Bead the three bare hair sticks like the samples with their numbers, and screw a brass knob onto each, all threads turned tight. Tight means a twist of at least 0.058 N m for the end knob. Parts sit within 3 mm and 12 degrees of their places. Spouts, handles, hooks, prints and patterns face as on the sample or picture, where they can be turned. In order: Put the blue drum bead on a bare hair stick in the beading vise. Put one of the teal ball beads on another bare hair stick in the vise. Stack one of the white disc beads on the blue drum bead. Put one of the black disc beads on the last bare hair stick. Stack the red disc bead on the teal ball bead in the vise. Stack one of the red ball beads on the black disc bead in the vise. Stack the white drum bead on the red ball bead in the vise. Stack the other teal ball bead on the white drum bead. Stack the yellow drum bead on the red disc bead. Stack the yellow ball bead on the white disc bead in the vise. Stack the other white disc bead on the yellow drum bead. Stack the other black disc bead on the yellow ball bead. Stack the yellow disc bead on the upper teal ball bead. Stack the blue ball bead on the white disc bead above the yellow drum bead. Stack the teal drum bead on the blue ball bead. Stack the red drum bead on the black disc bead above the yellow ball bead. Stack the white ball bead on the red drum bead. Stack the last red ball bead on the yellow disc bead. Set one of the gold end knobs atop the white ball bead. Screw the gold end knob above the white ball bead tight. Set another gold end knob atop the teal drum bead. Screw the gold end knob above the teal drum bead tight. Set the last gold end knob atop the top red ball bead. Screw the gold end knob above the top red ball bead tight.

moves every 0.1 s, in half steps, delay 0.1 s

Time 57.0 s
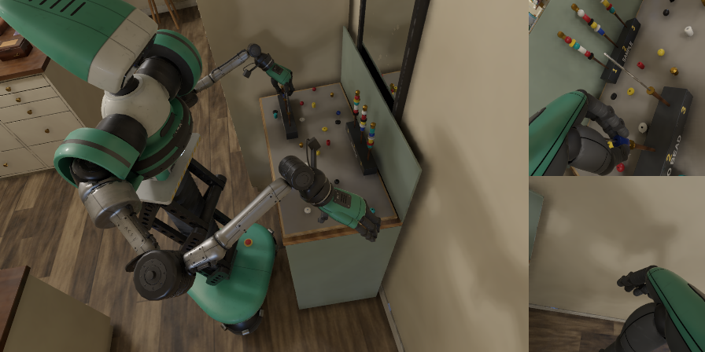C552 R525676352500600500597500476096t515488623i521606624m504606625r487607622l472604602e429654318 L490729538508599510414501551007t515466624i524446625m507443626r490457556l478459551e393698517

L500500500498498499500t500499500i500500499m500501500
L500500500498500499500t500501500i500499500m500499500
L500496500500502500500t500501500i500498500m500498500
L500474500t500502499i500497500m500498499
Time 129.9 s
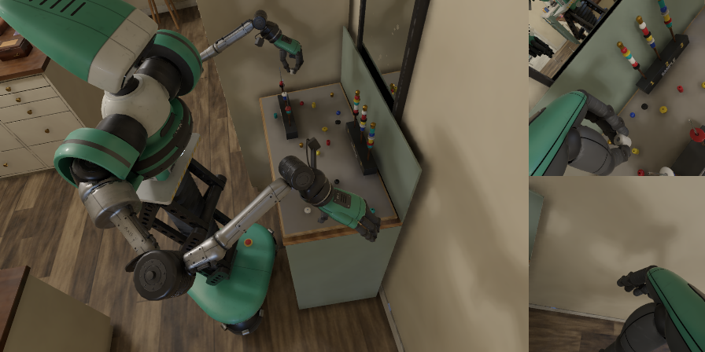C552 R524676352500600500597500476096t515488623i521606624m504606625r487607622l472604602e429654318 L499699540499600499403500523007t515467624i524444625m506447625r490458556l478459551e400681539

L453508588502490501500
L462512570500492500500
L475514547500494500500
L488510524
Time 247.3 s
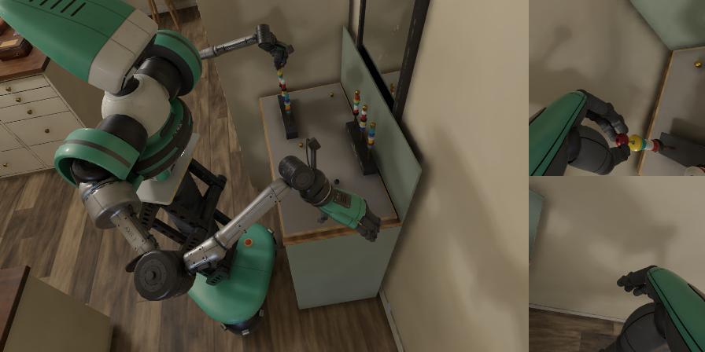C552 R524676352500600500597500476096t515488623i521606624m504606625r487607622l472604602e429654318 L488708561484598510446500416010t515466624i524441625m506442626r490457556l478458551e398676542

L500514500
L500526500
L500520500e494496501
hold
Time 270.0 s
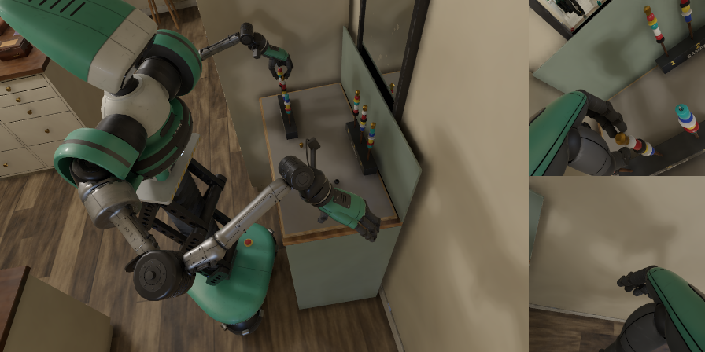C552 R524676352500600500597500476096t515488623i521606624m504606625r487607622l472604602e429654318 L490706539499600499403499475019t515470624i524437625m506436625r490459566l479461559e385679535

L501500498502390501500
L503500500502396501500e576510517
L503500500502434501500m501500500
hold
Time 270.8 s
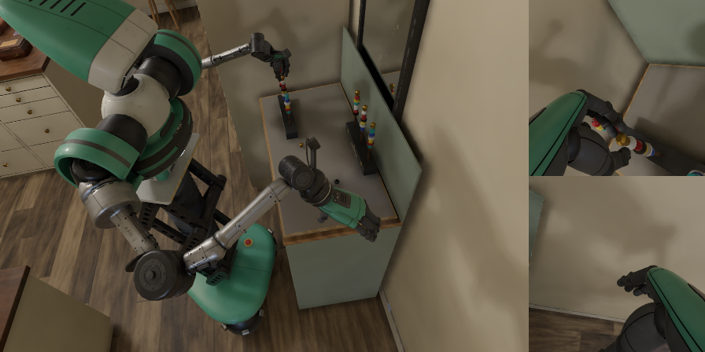C552 R524676352500600500597500476096t515488623i521606624m504606625r487607622l472604602e429654318 L490706539500600500450500413019t515470624i524437625m507436625r490459566l479461559e398683537

Lt500496500i500505500m500505500
L500500500500504500500i500505500m500505500
L500500500500512500500t500497501i500501500m500505500
L498500499500548500500t500497501m499500500
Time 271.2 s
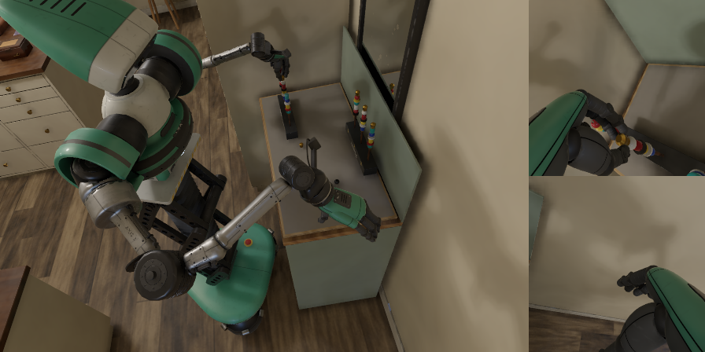C552 R525676352500600500597500476096t515488623i521606624m504606625r487607622l472604602e429654318 L490706539499600500448499415012t515467624i524440626m507440626r490459566l479461559e398683537

L498500499498586499500t500498499i499503499m499502499e431482493
L497500500498606499500t501493497i499506498m500504498r500500498l500500499
L497500500498610499500t501489495i498509497m500507497r500500497l501500497
L499500502498612499500t501488496i498509497m500508497
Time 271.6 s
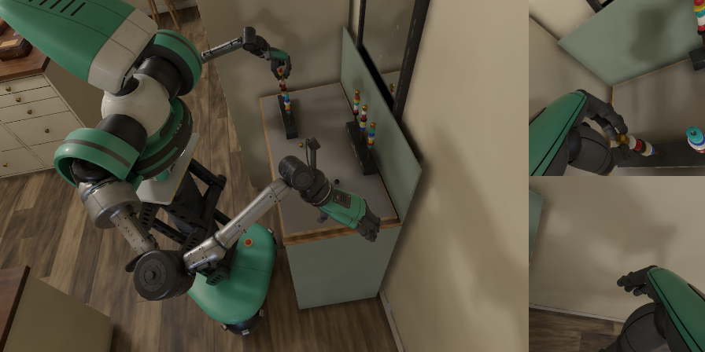C552 R524676352500600500597500476096t515488623i521606624m504606625r487607622l472604602e429654318 L490706539498600500408498461010t515465624i524440626m506440625r490459565l478461559e387680536

L499500502498612499500t501490497r500500497l501499497
L499498502500612497500r500500497l501500498
L499498502498610499500l500500498
L499500502498612499500t500489496r500500497l500500498
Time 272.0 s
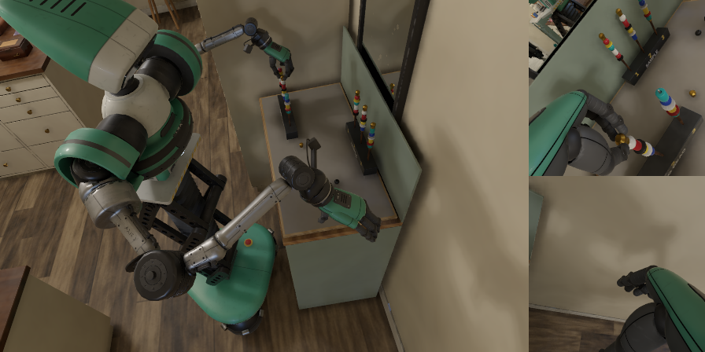C552 R525676352500600500597500476096t515488623i521606624m504606625r487607622l472604602e429654318 L490706539499600500409499540009t515465624i524441625m506441625r490460561l479460555e387674540

L499500502498612499500
L499498502497612500500m500506497r500499497l500499498
L500498500499612502500
L500498500500612500500e595436525
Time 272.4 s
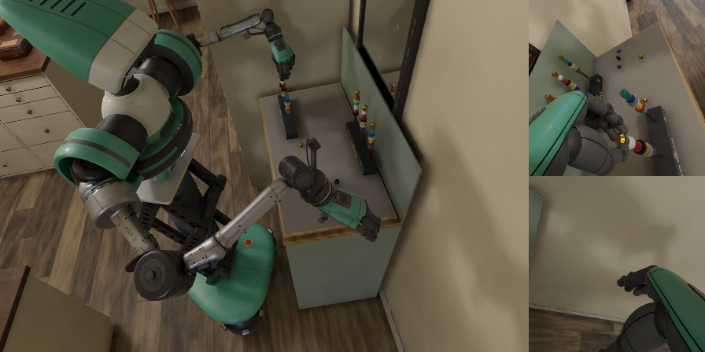C552 R525676352500600500597500476096t515488623i521606624m504606625r487607622l472604602e429654318 L490706539499600499467500594009t515465623i523441625m506441625r491459558l479460553e403668547

L500498500500610500500i499507498r499499498l500499499
L500498500500610500500
L500498500498610499500
L500498500498610499500
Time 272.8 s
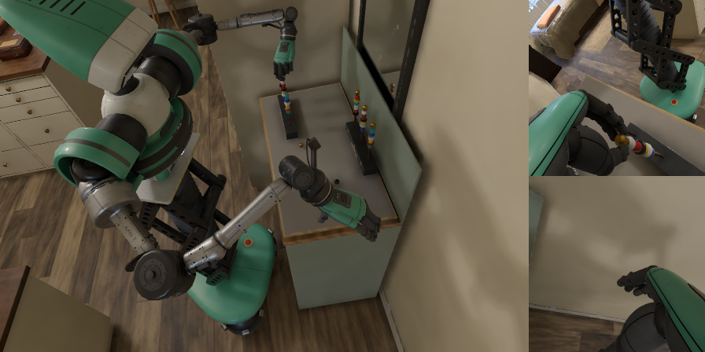C552 R525676352500600500597500476096t515488623i521606624m504606625r487607622l472604602e429654318 L490706539499600500546501589009t514466623i524442625m506442625r490458556l478459552e423653551

L500498500498602499500
L500498500500566500500
hold
L499498502
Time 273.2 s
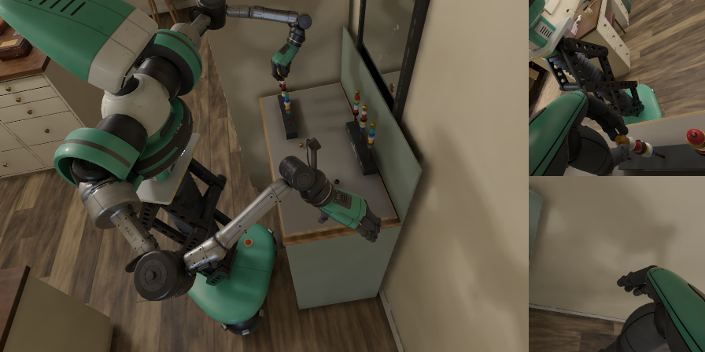C552 R525676351500600500597500476096t515488623i521606624m504606625r487607622l472604602e429654318 L491706539498600500588501547009t514466623i524442625m506442625r490458556l478459552e436637550

hold
Lt501491497i499505498m500505498r500499500l500500499
Lt501497499i500502499m500502499l500500499
L499498502500490500500t500501500i500499500m500499500r500501500l500500501
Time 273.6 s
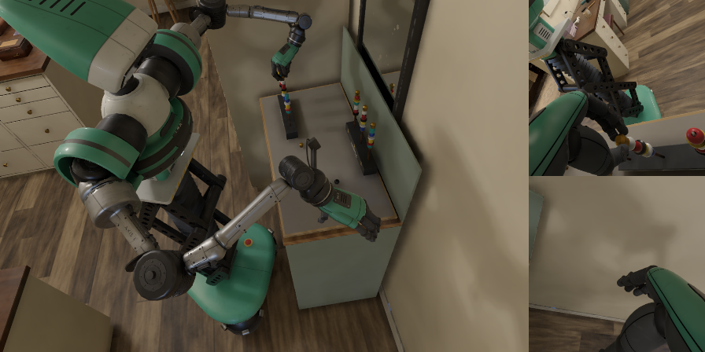C552 R525676352500600500597500476096t515488623i521606624m504606625r487607622l472604602e429654318 L491706539499600500588501547009t514466623i524442625m507441625r490458556l478459551e436637550

L499498502500456500500t500501500i500498500r500501500l500500501
L499498502501420498500t500502500i500498500m500498500e450564514
L497500500500400500500t500502500i500498500m500498500
L496502502500396500500i500498500m500498500
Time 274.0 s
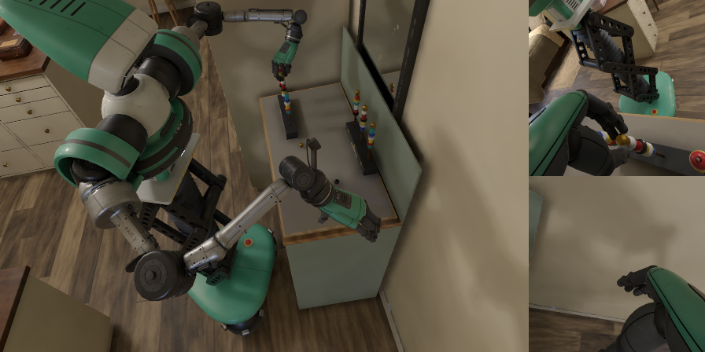C552 R525676352500600500597500476096t515488623i521606624m504606625r487607622l472604602e429654318 L491706539499600500563501578014t514468624i524439625m507439625r490459556l478459552e431644551

L498500499500398500500t501500500
L498500499502398501500i500498500m500499500r500500501l501500501e416568489
L498498499502396501500r500500503l501501502
L498498499500396500500t500501501m500499500r500501503
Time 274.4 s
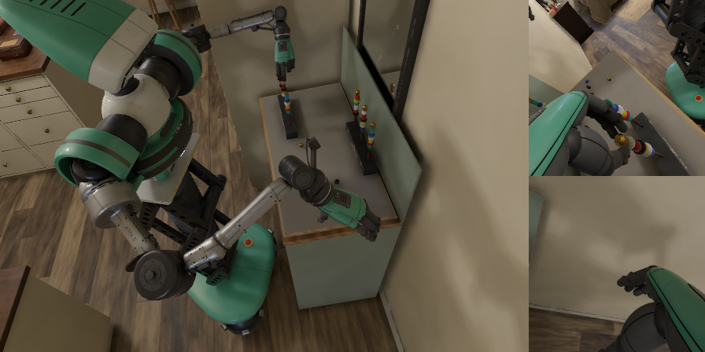C552 R524676352500600500597500476096t515488623i521606624m504606625r487607622l472604602e429654318 L490706539499600500491500600017t515469624i524437625m507437625r490459557l478459552e414661550

L498500499500398500500r500501507l501503503e415546472
L497500500500398500500r500501505l501502503
L497498497500398500500r500500504l501502503
L498500496500398500500r500500502l500500502
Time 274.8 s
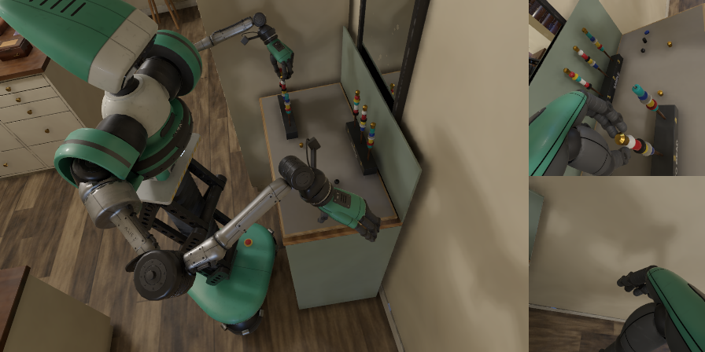C552 R524676352500600500597500476096t515488623i521606624m504606625r487607622l472604602e429654318 L490706540499600500425499566018t514470624i524437625m507437625r490460563l479462556e396671544

L500500497500398500500r500500502l500500502e450528463
L500500497500396500500e470540461
L503498497500396500500
L503500497499398502500l500499501
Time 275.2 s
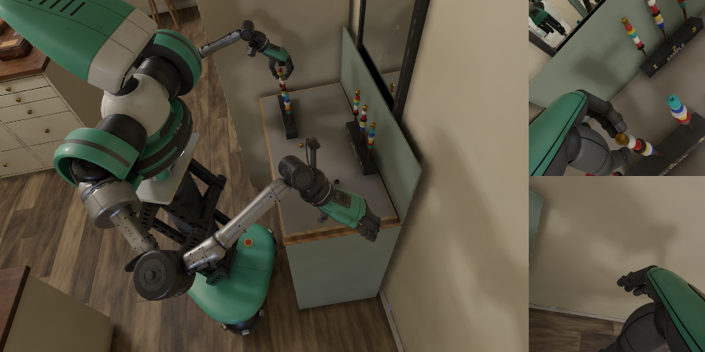C552 R524676352500600500597500476096t515488623i521606624m504606625r487607622l472604602e429654318 L489706539499600500400499496018t514470625i524437625m507436625r490460565l479462558e385678536

L501500498499398502500
L501502498500396503500
L503500500500396503500e573506518
L503500500503402503500
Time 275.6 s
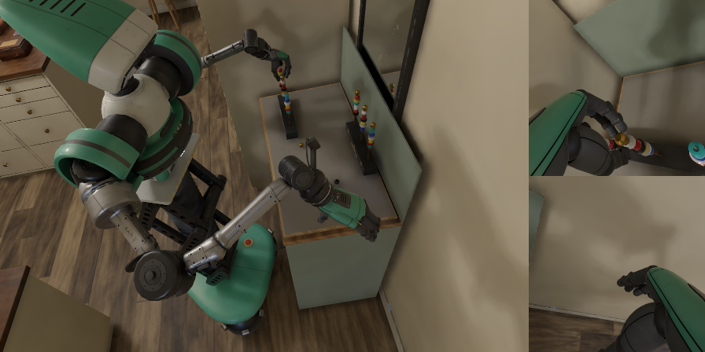C552 R524676352500600500597500476096t515488623i521606624m504606625r487607622l472604602e429654318 L490706538500600498430499429018t514470625i524437625m507436625r490460566l478461559e390684534

L500500500503438503500
hold
L497500500500496503500
L499500502
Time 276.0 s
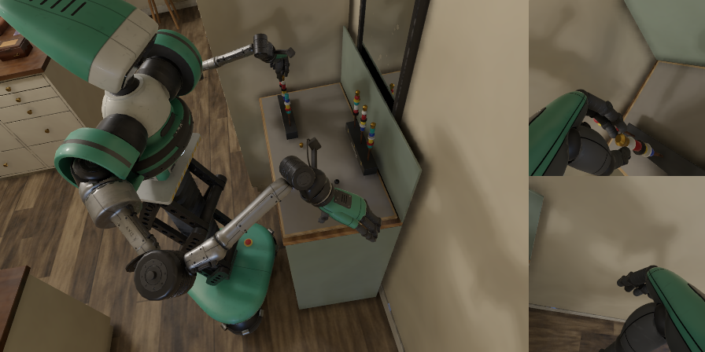C552 R525676352500600500597500476096t515488623i521606624m504606625r487607622l472604602e429654318 L490706538500600500460500408018t514470625i524437625m507436625r490460566l478461559e401684536

hold
Lt501496500i500503500m500503500
L500500500499502502500t501494500i500505500m500505500
Li500505500m500505500
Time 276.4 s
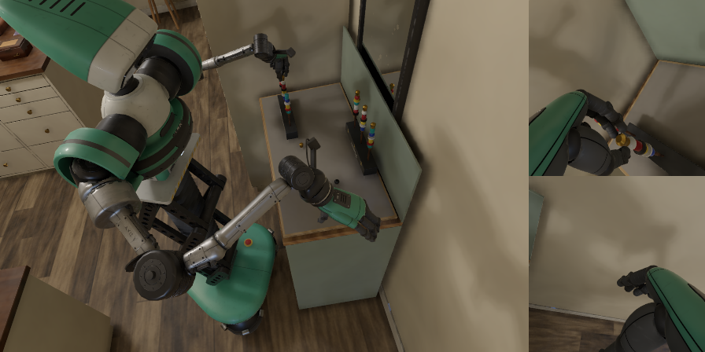C552 R524676352500600500597500476096t515488623i521606624m504606625r487607622l472604602e429654318 L490706539499600500460500408015t515468625i524438626m507438626r490460566l478461559e402684537

L498500499500504500500t500499500i500506500m500506500
L498500499500510500500t500496499i499502499m500502499
L498502499500544500500t501491497i499504498m499504497r500500499l501500499
L498502499500582500500t501485495i498506497m499506496r500500497l501500497e427484495
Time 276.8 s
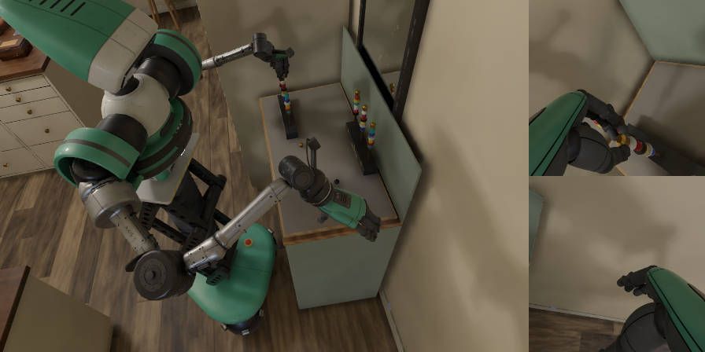C552 R525676352500600500597500476096t515488623i521606624m504606625r487607622l472604602e429654318 L490706539499600499454499411011t515466625i524441626m507440626r490460566l478461559e401684537

L497500500500600500500t501485495i498507498m499507497
L497500500498604499500r500500497
L499500502498604499500r500500497l501499498
L499500502500604497500i499508497l501499498
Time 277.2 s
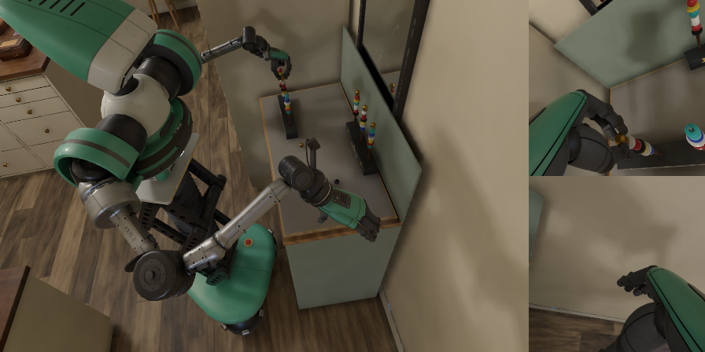C552 R524676352500600500597500476096t515488623i521606624m504606625r487607622l472604602e429654318 L490706539498600499407498464009t515464624i523440626m506440625r490460562l479461556e387680536

L499500502500604497500r500500497l500500498
L499500502498602499500r500500497l500500498
L500500503498602499500
L500500503498604499500r500499498l500499498
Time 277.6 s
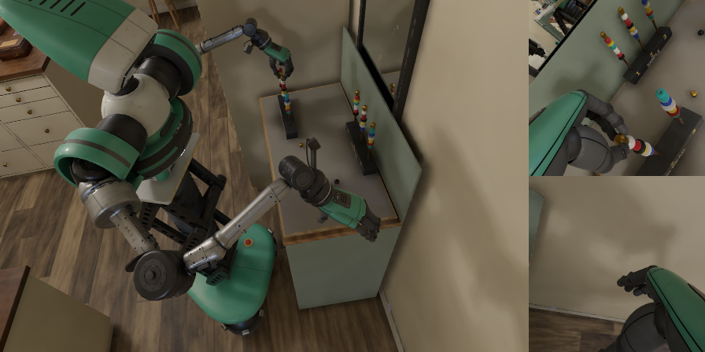C552 R524676352500600500597500476096t515488623i521606624m504606625r487607622l472604602e429654318 L490706539498600500407499538008t515464624i524441625m505441625r490460559l479460553e387674539

L502498501498604499500
L502500501498604499500
L502500501500604500500r499499499l500499499
L500498500500602500500e585444528
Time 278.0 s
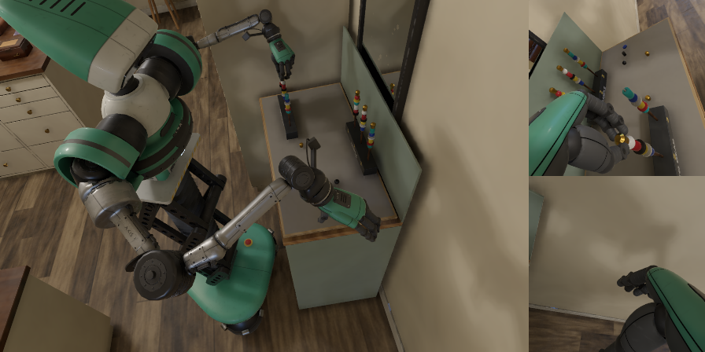C552 R524676352500600500597500476096t515488623i521606624m504606625r487607622l472604602e429654318 L490706539499600499459500591008t515464624i524441625m505441625r490459558l479459552e401669546

L500498500500602500500
L501500498498604499500t500487496r500499499
L501498498498604499500
L500498500501602498500e578414502
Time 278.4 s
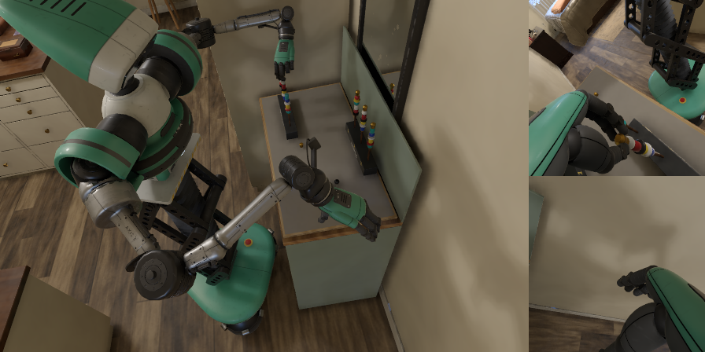C552 R525676352500600500597500476096t515488623i521606624m504606625r487607622l472604602e429654318 L490706539499600499534501594008t515465624i524442625m505441625r490458556l478458551e420656551

L501500498501602498500
L500500497500596500500
L498498499497560500500
hold
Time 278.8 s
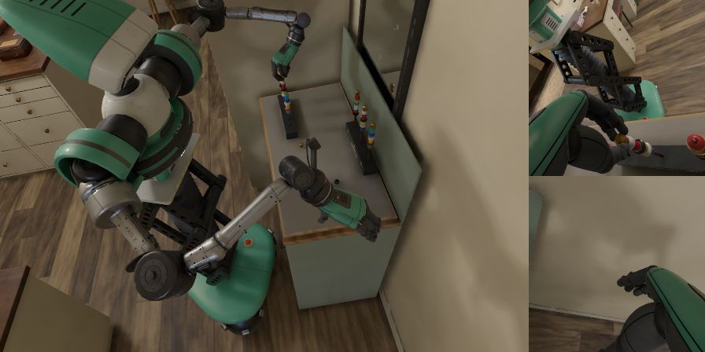C552 R525676352500600500597500476096t515488623i521606624m504606625r487607622l472604602e429654318 L491706539499600500587501550009t515465624i524442625m505441625r490458556l478458551e434640550

hold
L498498499500500500500
hold
hold
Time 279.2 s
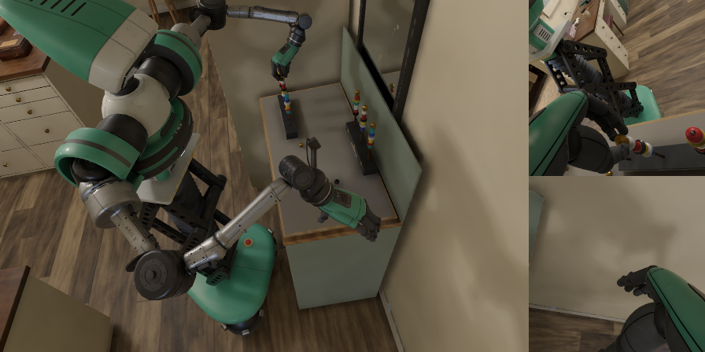C552 R525676352500600500597500476096t515488623i521606624m504606625r487607622l472604602e429654318 L491706539499600499589502546008t515465624i524442625m505441625r490458556l478458551e436638550

L498500499501498498500t500489497i499504499m500505498r500499500
L498500499501490498500t500496499i500502499m500502499
L497498500500452500500t500501500i500499500m500499500r500501500
L497500500500412500500t500501500r500501500
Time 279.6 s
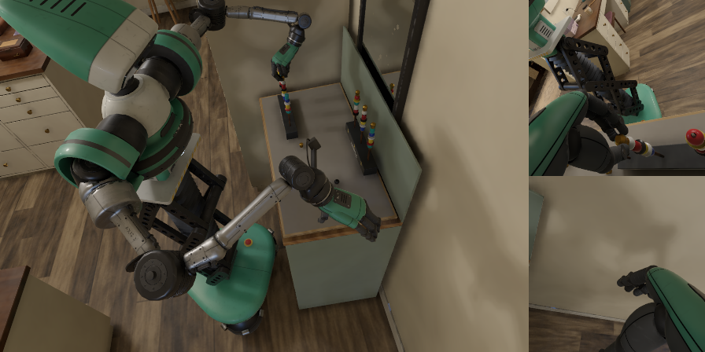C552 R525676352500600500597500476096t515488623i521606624m504606625r487607622l472604602e429654318 L491706539499600500585501552010t515466625i524442625m505441625r490457556l478458551e435638550

L499500502500392500500t500502500i500498500m500498500e424590508
L497500500500388500500t501502500i500497500m500498500
L497500500500388500500t501503500i500496500m500496500e411580493
L498500499502388501500m500498500r500500501l500500501
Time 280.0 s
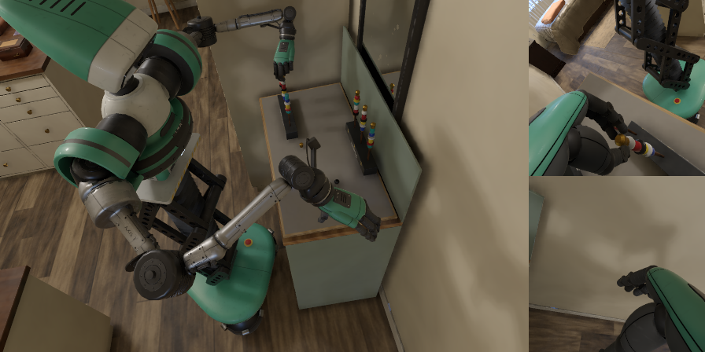C552 R524676352500600500597500476096t515488623i521606624m504606625r487607622l472604602e429654318 L490706539499600499523501597015t515468625i524439625m505438626r490458556l478458551e422655551

L498498499502388501500r500500503l500500503
L498498499500388500500m501500500r500501503l500501503e405554472
L498500499500388500500r500501507l501502505
L497500497499388502500l500501503
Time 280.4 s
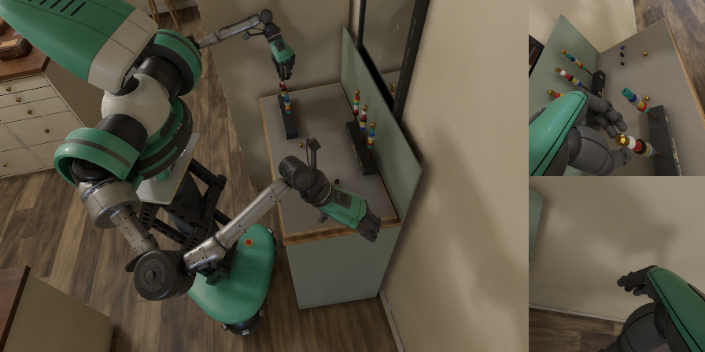C552 R525676352500600500597500476096t515488623i521606624m504606625r487607622l472604602e429654318 L490706539499600500444499583019t515470625i524436625m506436626r490459559l478459554e402669547

L498498499500388500500l500500503
L500500497500388500500r500500502l500500502
L501500496500390500500r500500502
L501500496500390500500
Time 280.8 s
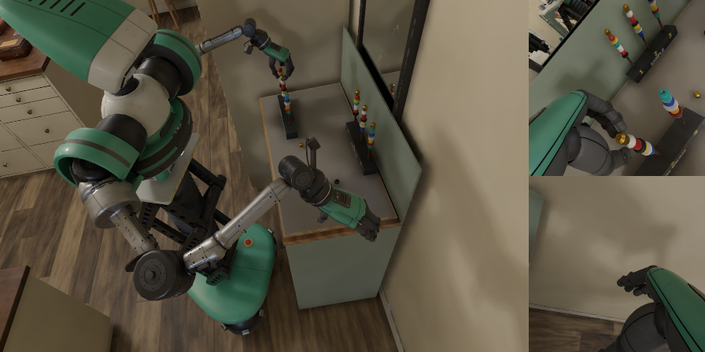C552 R524676352500600500597500476096t515488623i521606624m504606625r487607622l472604602e429654318 L490706539499600500401499515019t515470625i524436625m506436625r490459565l478460558e386675539

L501500496500388503500l501500501
L503502497500388503500
L503500500502388501500
L503500500502394501500l500501501
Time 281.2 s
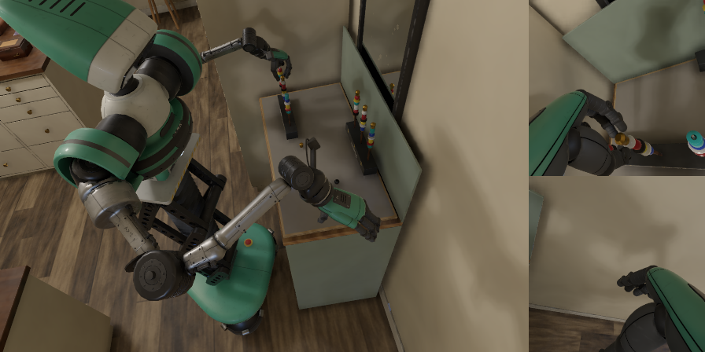C552 R524676352500600500597500476096t515488623i521606624m504606625r487607622l472604602e429654318 L490706539499600499421499438019t515470625i524436625m506436625r490459566l479460559e388679536

L503498500502432501500e561504513
L500500500
L497502500500496503500
hold
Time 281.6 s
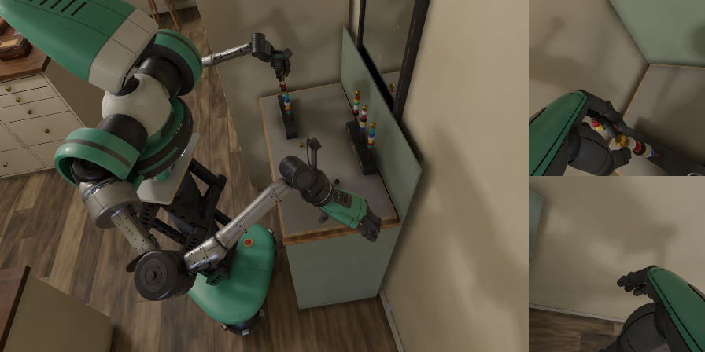C552 R525676352500600500597500476096t515488623i521606624m504606625r487607622l472604602e429654318 L490706539500600499452499412019t515470625i524436625m506436625r490459566l479461560e398681538

Lt500496500i500502500m500503500
Lt500493500i500504500m500505500
L500500500500502503500m500506500
L500500500500504500500t500494499i499505500m500506499
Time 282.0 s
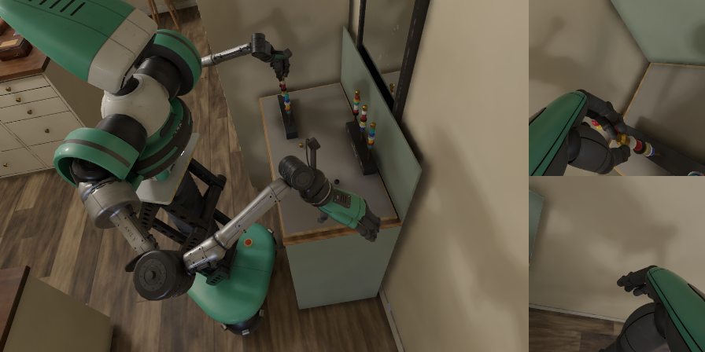C552 R524676352500600500597500476096t515488623i521606624m504606625r487607622l472604602e429654318 L490706539499600499452499412012t515466625i524439625m506439626r490459566l479461560e399681538

L500500500500512500500t500497499i499500500m500502499
L498500499500548500500t501492497i499502499m500503498r500500499l500500499
L498502499500588500500t501486495i499505498m499505497r500500497l501500497
L497500500498608499500t501484495i499507498m499508497
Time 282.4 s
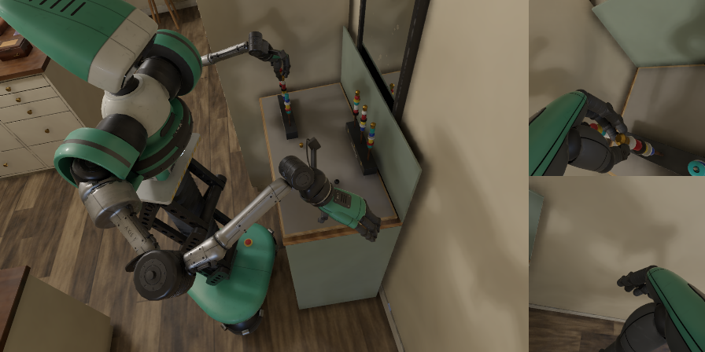C552 R525676352500600500597500476096t515488623i521606624m504606625r487607622l472604602e429654318 L490706539498600499432498427010t515465625i524439625m506440626r490459566l479461559e395681538

L499500502498612499500r500500497l501499497
L499500502500612497500m500508497r500500497l501500497
L499500502500612497500r500500497l500500498
L500500503498612499500r500500497l500500498e533492519
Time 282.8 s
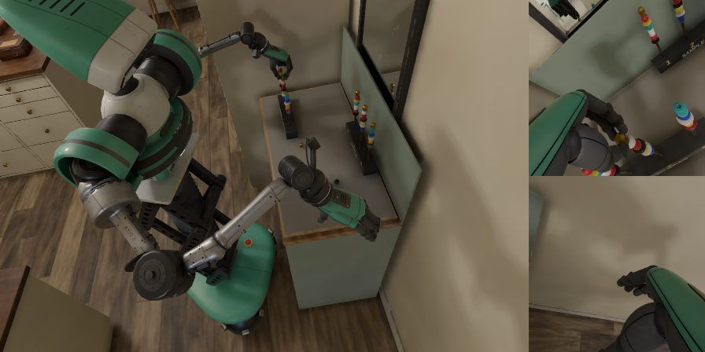C552 R524676352500600500597500476096t515488623i521606624m504606625r487607622l472604602e429654318 L490706539499600500400499500009t515464624i524440625m506441626r490460562l479461555e384676537

L502500501498612499500
L500500500498612499500r500499497l500499498
L500500500500614500500
L500500500500614500500
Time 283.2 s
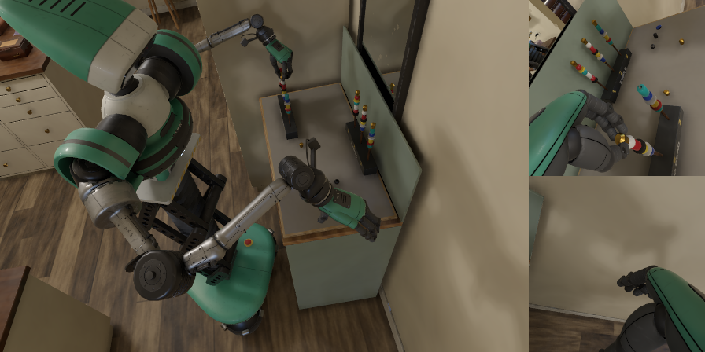C552 R524676352500600500597500476096t515488623i521606624m504606625r487607622l472604602e429654318 L490706540499600500431500573009t515464624i524440625m506441626r490459559l479460553e394673543

L501500498500612500500t500486495r499499498l500499499e590442534
L501500498498612499500
L500500500498612499500e592424520
L500498500500612500500
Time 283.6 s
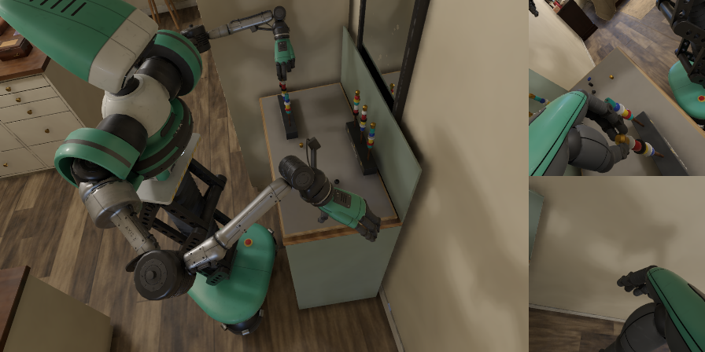C552 R525676352500600500597500476096t515488623i521606624m504606625r487607622l472604602e429654318 L490706540499600499508501600009t515464625i524440625m506441625r490458557l478459552e413662550

L500498497500612500500r500499499l500499499
L500500497498610499500
L498498499498604499500
L498498499500566500500
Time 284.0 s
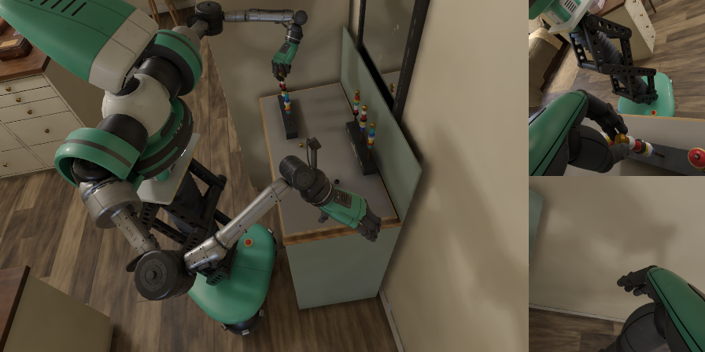C552 R525676352500600500597500476096t515488623i521606624m504606625r487607622l472604602e429654318 L491706539499600499578501563009t515464625i524440625m506441626r490457556l478458551e431644551

L498498499500524500500
L497498500
hold
Lt501489497i499504499m500505498
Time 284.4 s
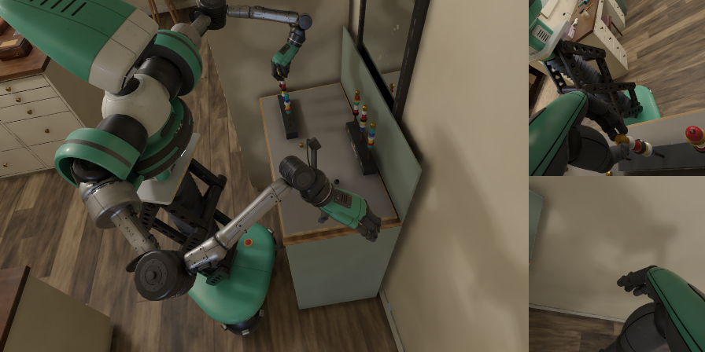C552 R525676352500600500597500476096t515488623i521606624m504606625r487607622l472604602e429654318 L491706539499600499589501546009t514465625i524441625m506441625r490457556l478458551e436638550

Lt500496499i500501499m500502499
L498500499500490500500t500501500i500499500m500499500
L497500500500452500500t500501500i500498500
L499500502501412498500t500501500i500498500m500498500e443572513
